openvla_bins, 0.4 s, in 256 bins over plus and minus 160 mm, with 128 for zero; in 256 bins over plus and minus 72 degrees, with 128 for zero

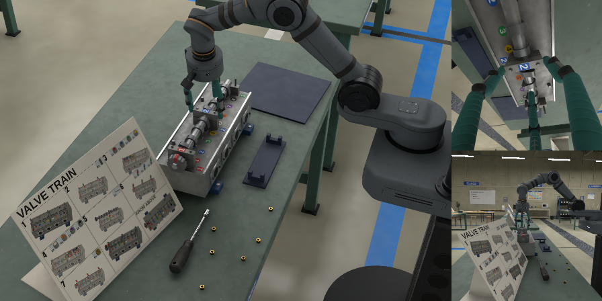R -49 -131 1906, 5 65 76, -98 16 -8, 88. Base. Camera 1320, 1 -75 -66

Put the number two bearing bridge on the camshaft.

129 130 130 128 128 128 196 128 128 128
